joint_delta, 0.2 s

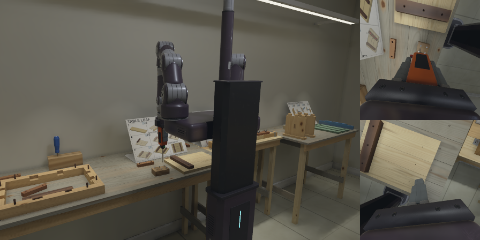R joints 47 13 81 89 107 25 -6, 285 -295 941, 35 22 -91, 53 -85 0, 0. L joints -18 29 23 124 5 4 104, 326 99 1028, 1 -1 -100, -100 -1 -1, 46. Torso joints 886. Base. Camera -877 774 1414, 82 -54 -20, -55 -84 2

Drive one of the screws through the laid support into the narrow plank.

R380563518416540501511501 L501499499500501502498490 B500500500
